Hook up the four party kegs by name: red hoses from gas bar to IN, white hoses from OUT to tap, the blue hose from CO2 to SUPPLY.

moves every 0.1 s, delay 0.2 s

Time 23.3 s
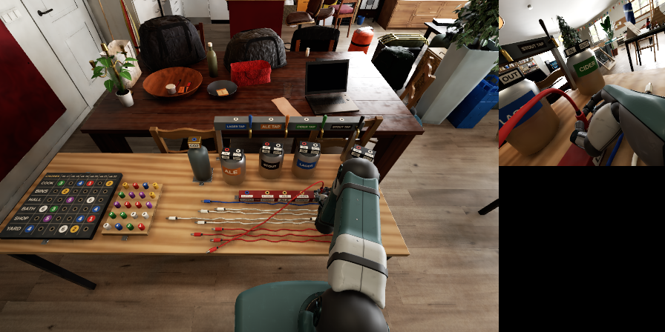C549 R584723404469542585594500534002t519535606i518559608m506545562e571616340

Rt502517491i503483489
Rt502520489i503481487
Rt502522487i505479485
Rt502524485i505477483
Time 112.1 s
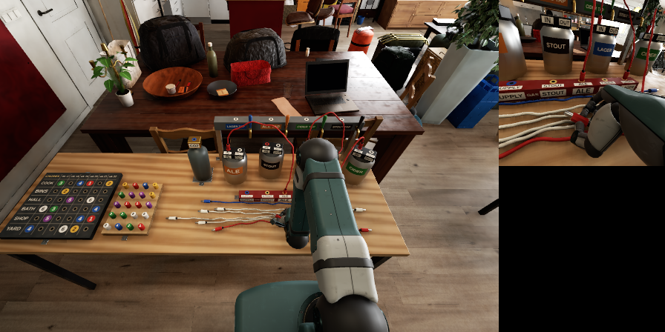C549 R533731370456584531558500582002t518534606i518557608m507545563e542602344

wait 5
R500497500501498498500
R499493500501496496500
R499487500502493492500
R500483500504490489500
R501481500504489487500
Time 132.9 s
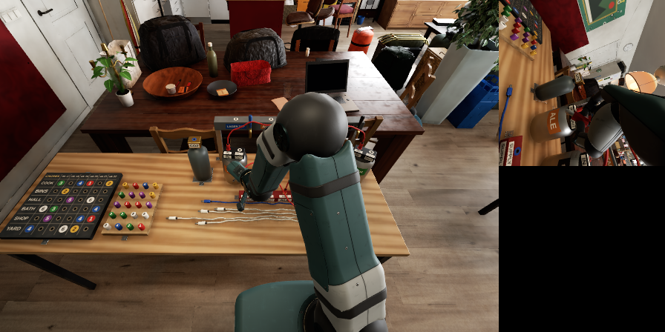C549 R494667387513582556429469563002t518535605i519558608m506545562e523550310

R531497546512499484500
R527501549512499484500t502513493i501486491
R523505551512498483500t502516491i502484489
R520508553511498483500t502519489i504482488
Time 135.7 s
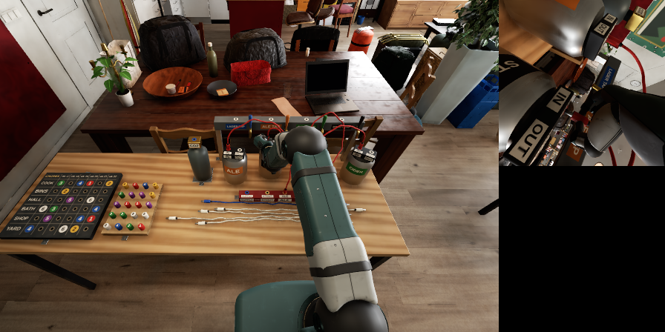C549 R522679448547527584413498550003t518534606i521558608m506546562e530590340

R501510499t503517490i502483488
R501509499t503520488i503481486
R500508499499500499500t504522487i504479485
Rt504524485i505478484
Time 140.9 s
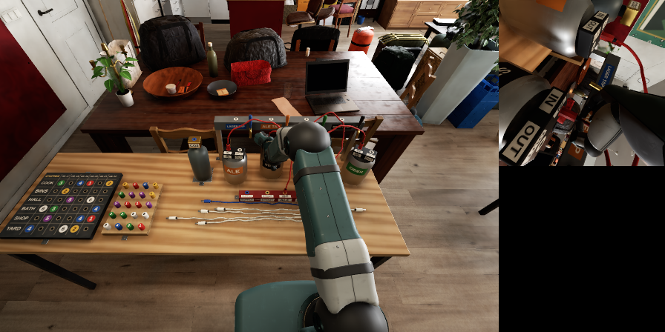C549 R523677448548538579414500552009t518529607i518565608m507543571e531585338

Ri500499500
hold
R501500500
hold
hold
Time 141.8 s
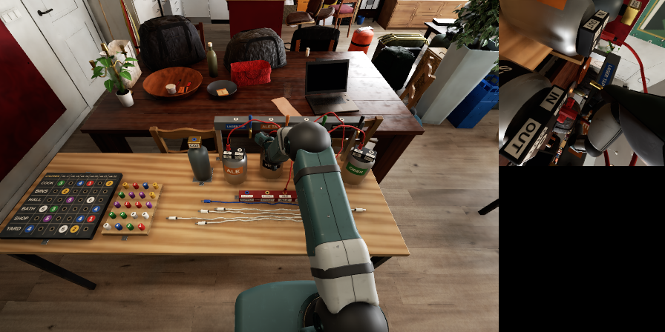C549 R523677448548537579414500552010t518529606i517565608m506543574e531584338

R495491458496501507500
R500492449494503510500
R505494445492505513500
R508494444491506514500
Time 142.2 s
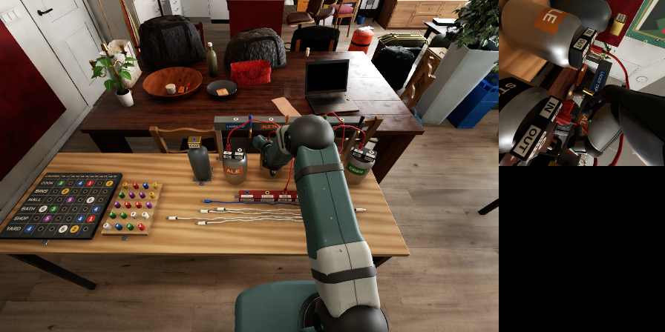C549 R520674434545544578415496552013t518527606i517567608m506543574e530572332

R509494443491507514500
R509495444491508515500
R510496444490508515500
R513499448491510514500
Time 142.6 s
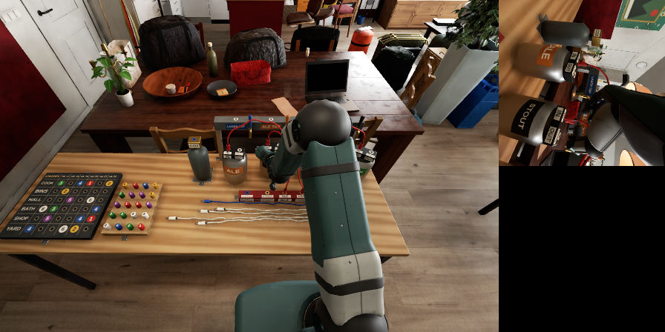C549 R523672408540563566422485561014t518526606i517567608m506543574e532559322

R518502452491511514500
R522506459491512513500
R525509466492513513500
R529513473493515512500
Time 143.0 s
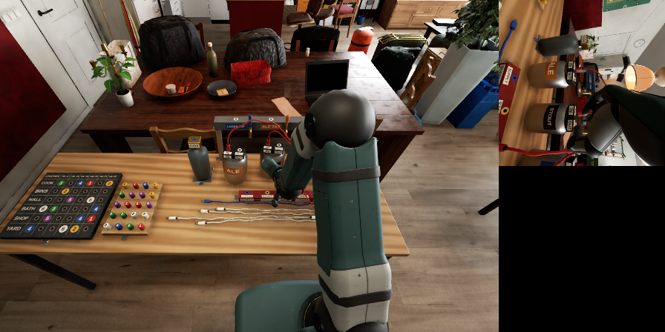C549 R529673387535578552436479574014t518526606i517567608m506543574e535551315

R531516478494516512500
R533518483494516511500
R535520486495516510500
R536521488495516509500
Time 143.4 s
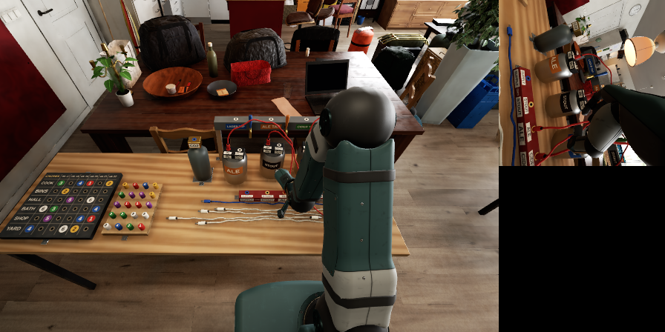C549 R541680377530588537458477588014t518526606i517567608m506543574e541552316

R536521490496517509500
R536520490496517510500
R535520490497517510500
R535520490497517509500
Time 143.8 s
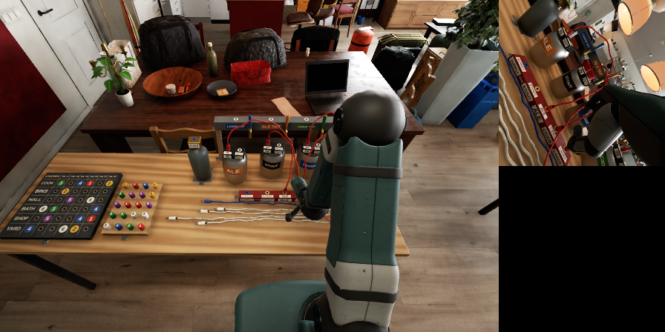C549 R555689371524594525483479596014t518526606i517567608m506543574e550557321

R535521489497517509500
R535520489498517509500
R535520490498517509500
R535520490498517509500
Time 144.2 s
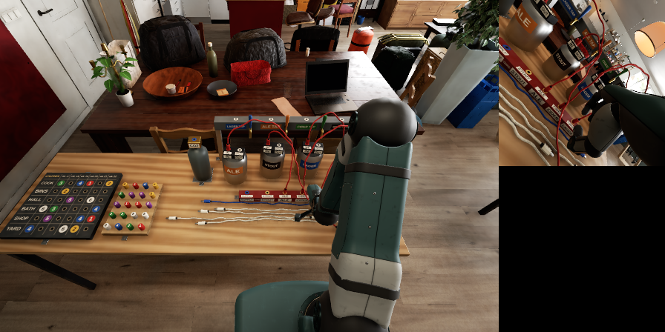C549 R568698367516597516510482598014t518526606i517567608m506543574e559563324

R535520489499518509500
R535520488499518509500
R535520489499517508500
R534520489499517508500
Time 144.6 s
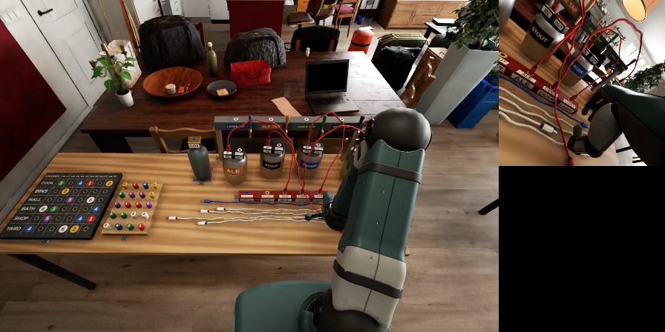C549 R580705363507599512534486593014t518526606i517567608m506543574e570569325

R533521489500517508500
R530525490500516507500
R527530491500514506500
R519532493500510504500
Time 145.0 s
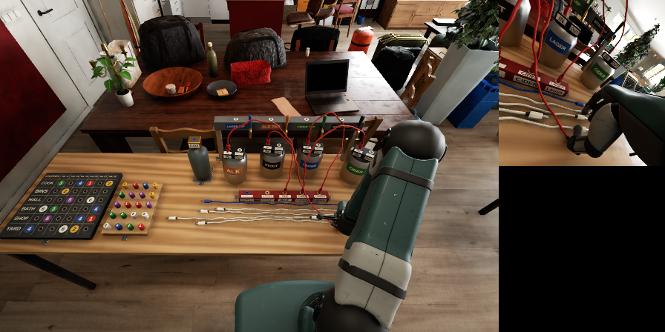C549 R594716359497599511559493580014t518526606i517567608m506543574e581577325

R512532495500506502500
R506526497
R503520499
R501511499
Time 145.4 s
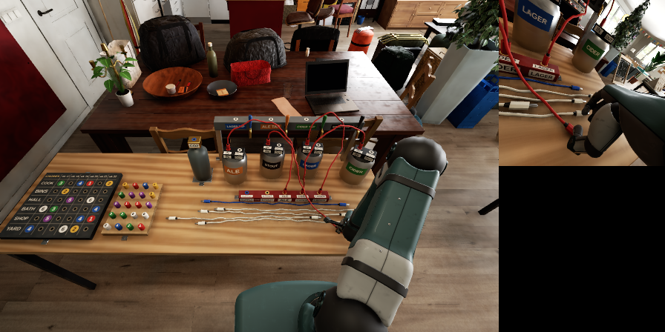C549 R600728357493599511567496574014t518526606i517567608m506543574e587589327

hold
R500500500500500500500
hold
hold
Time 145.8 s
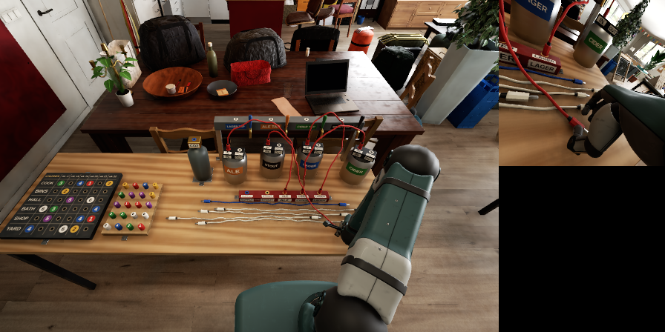C549 R600731357493599511567496574014t518526606i517567608m506543574e588592328

hold
hold
hold
R499500500
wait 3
R501507501t500502499i500498499
R502515503t500505499i501495498m500500498
R502518503t500502499i500497499m500500499
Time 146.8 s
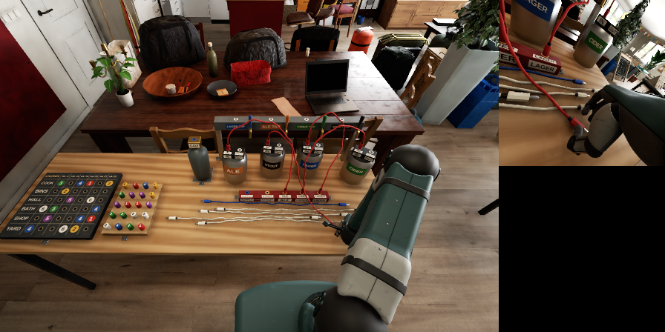C549 R600731357493599511567496574014t518527606i517567608m506543574e588593328

R501515502t500506498i501494498m500500498
R500508501t499498501i499502501m500501501
Rt500498501
R500500500
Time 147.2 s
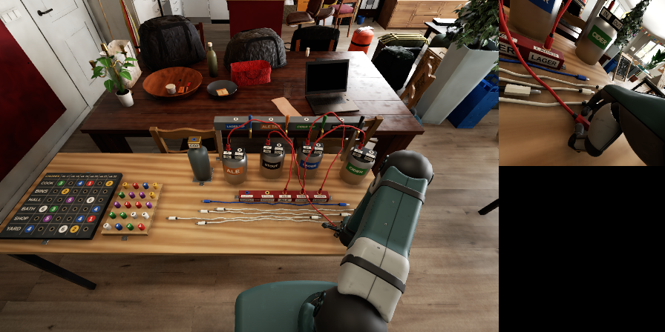C549 R600738357493599511567496574006t518531605i518562606m506543573e588599329

Rt500498501m500500502
Rt500502501i500497500
Rt500504501i501495500m500500501
hold
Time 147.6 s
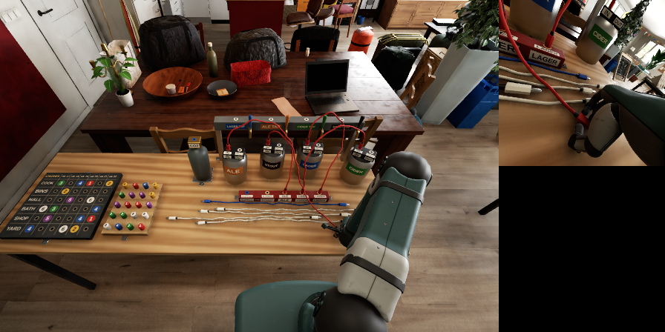C549 R600738358493599511567496574011t518529606i517566607m506544574e588599329

Rt500503500i501495500
Rt500502500i500495500
Rt500499500i499500500
Rt501505497i501493496m500500499
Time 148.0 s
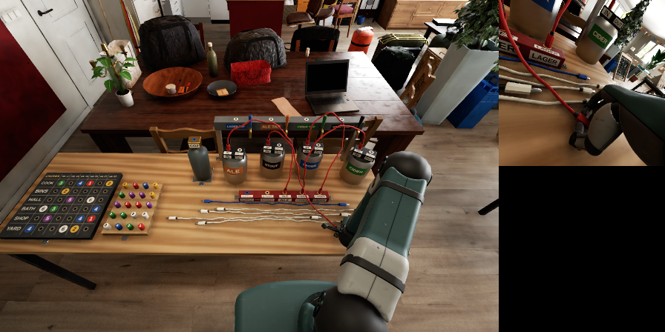C549 R600738358493599511567496574005t518532606i518561608m506544574e588599329

Rt502515491i504485490m500500497
Rt503523485i505478484m500500497
R500496500t503522486i505480486m500500497
R500491500t503523487i505478486m500500497
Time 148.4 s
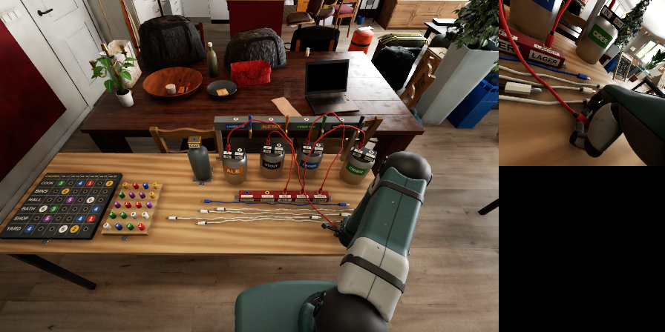C549 R600738357493599511567496574001t518534605i518558606m506544571e588599329

R500487500m500500497
R500487500m500500497
R500491500t502522486m500500497
R500496500
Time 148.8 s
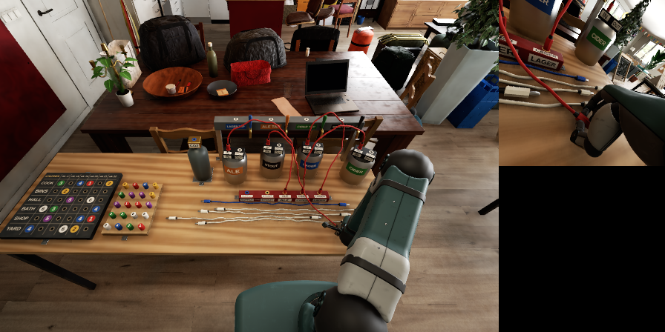C549 R600734357493599511567496574001t518535605i518558607m506544568e588595329

Ri505478484m500500497
hold
hold
R499493500502502501500m500501498
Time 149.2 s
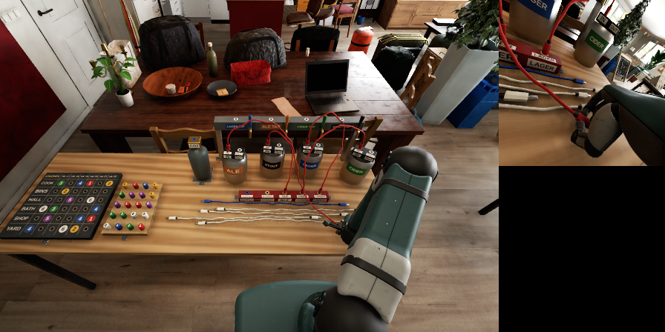C549 R601733358493599511567496574001t518535605i518559607m506544564e588594328

R497486500504504501500
R489477502509505502500
R478473504513506504500
R465475507515505506500
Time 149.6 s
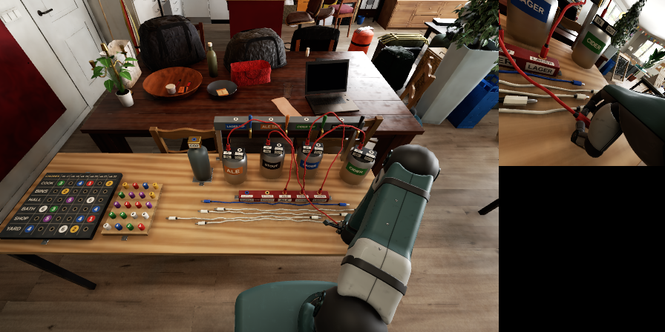C549 R600729358493599515570494571001t517535605i519559607m506545562e586590328

R454480510516502507500
R448485513517500508500
R447488513517498509500
R446489513516497510500
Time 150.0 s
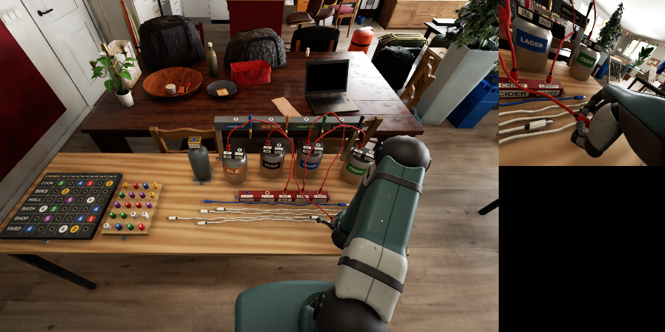C549 R584719362486592537574485565001t517535605i519559607m506545562e576589333

R446490513515496512500
R447490514515496513500
R448490514514495513500
R450491516513495514500
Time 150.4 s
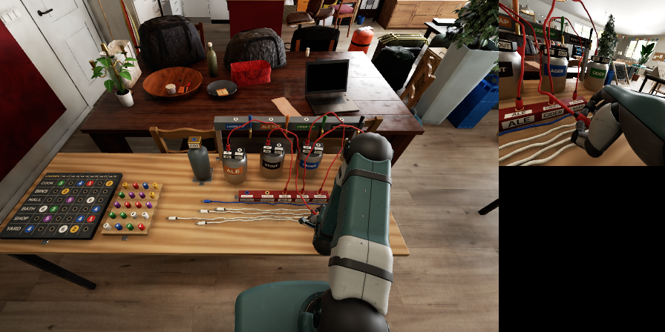C549 R562713368471579555574482564001t517535605i519559607m506545562e562594340

R453493519513495515500
R457496523512495515500
R460499527511496515500
R465502532511497516500
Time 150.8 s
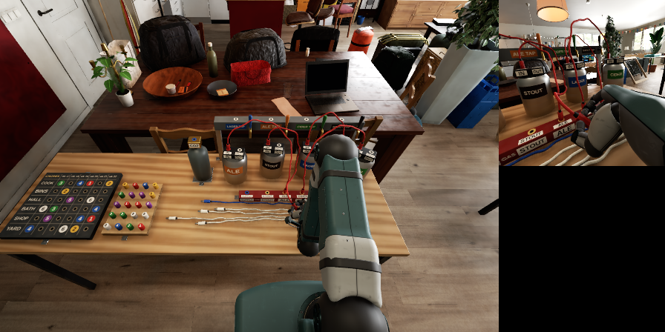C549 R542709375453559565573485566001t517535605i519559607m506545562e547600343

R468505537511498517500
R471507541510498517500
R475509543509498517500
R479512539507499515500
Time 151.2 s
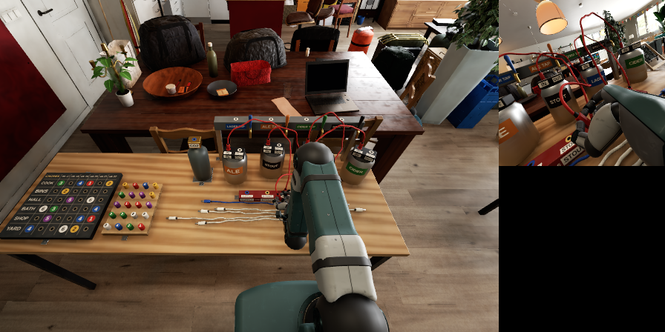C549 R527710389439536571573492568001t517535605i519559607m506545562e537610345

R483515532506499512500
R491516519503499507500
R497515508501500503500
R501509502
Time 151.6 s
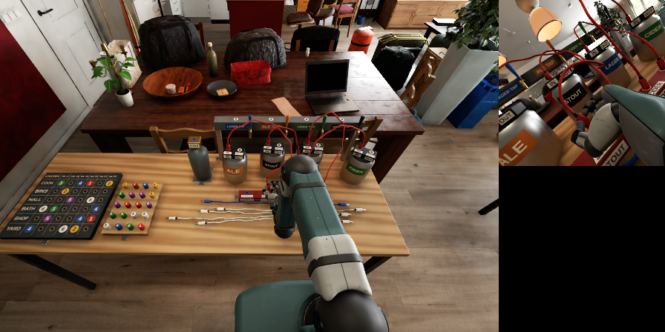C549 R518715405432515572572500569001t517535605i519559607m506545562e533622344

R501504500
hold
hold
hold
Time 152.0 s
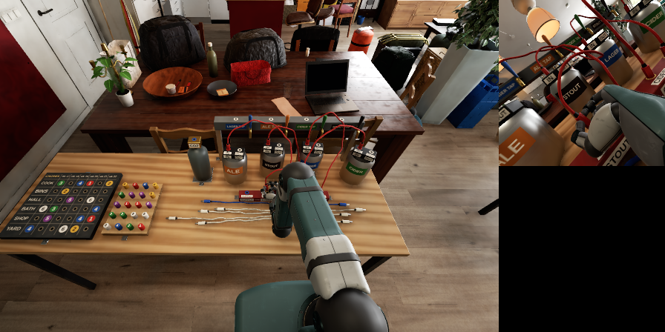C549 R517718405432514572572500569001t517535605i519559607m506545562e533625344

hold
R500504500
R500507501
R500509500
R500507500
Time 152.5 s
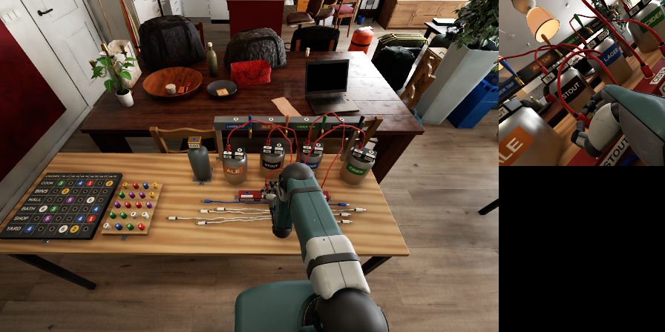C549 R518719405432514572572500569001t517535605i519559607m506545562e533626344

R500505499
R501502500
R502501499
R503501497
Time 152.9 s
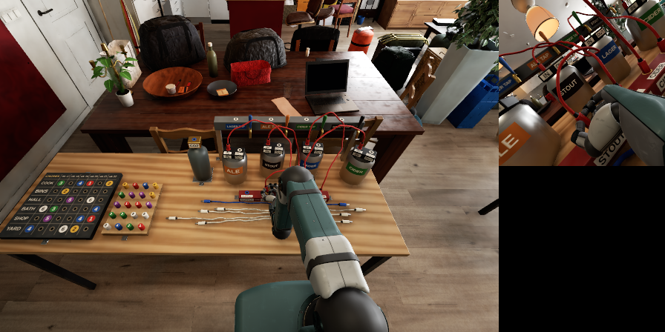C549 R518721405432514572572500569001t517535605i519559607m506545562e533628344

R504500496499501500500
R504501496
R503505497
R502509497
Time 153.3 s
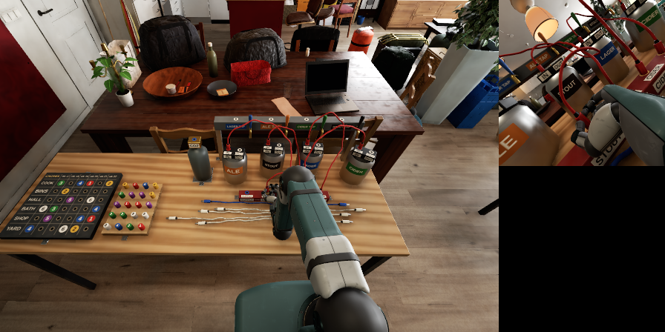C549 R519721404432515572573501568001t518535605i519559607m506545562e534628344

R501508497
hold
hold
hold
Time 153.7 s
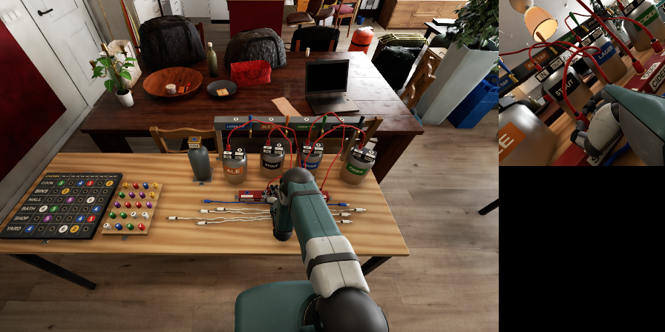C549 R519723404432515572573501568001t518535605i519559607m506545562e534630343

R500501499t502514493i503485491
R500500500499500499500t500503499i500497499
R500498500496500497500t500498500i500501500
R500495499494499494500t500497500i500503500
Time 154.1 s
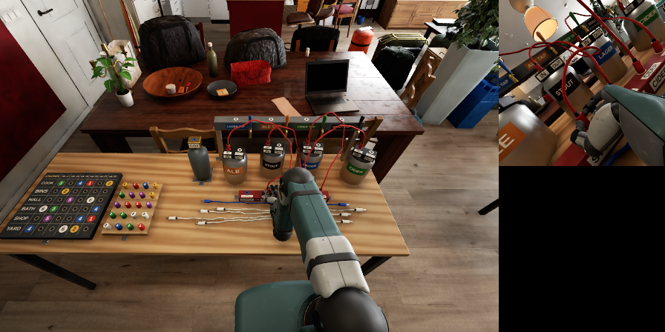C549 R519723404432515572573500568002t518534606i518559608m506545562e534629343

R501490500493499493500t500496500i500503499
R502487500492499492500
R501488500492499492500t500498500i500502500
R500492500493498493500m500500502
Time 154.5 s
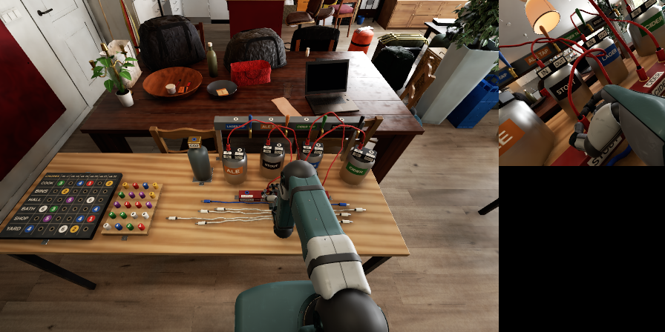C549 R520720404434529569572500569008t518530606i518562607m506545562e534619344

R500496500495499496500m500499506
Ri500501500m500498507
Rm500499507
Rm500500506
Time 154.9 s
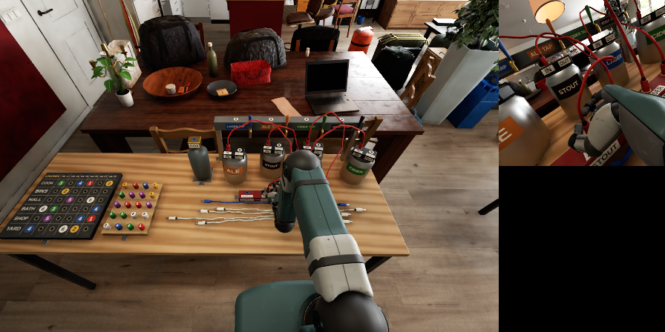C549 R520718404435538566571501570009t518529606i518564607m506543568e534613344

Rt500505500i500495500m500501505
R500501499
R501502499
Ri501495500
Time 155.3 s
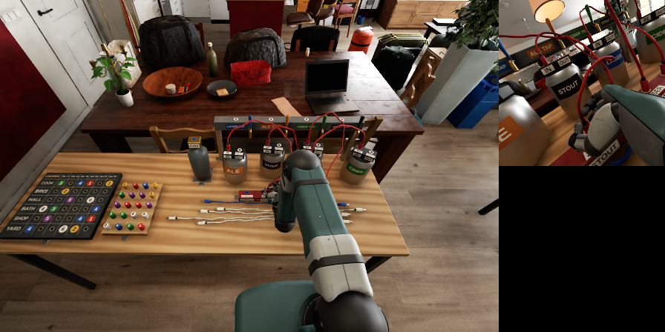C549 R520718404435538566571501570004t518533606i518561608m506544574e534613344

Rt500501500
Rt500502500i501495500
Rt500503500i500495500
Rt500498500i500495500
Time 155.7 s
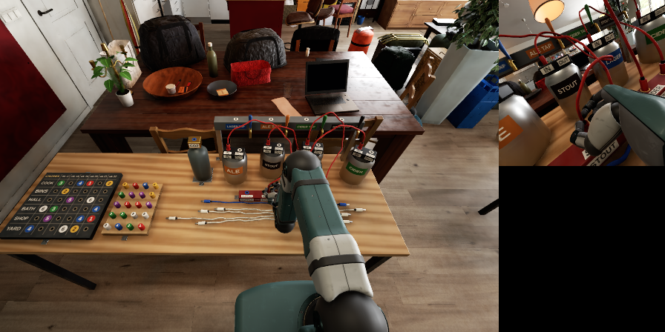C549 R520719403435538566572501570000t518535606i519556608m506544574e534613344

Rt500504498i500495498m500500499
R500501499t502515491i503487490m500500497
Rt503525484i505480483
R500502500t503525483i505478482m500500497
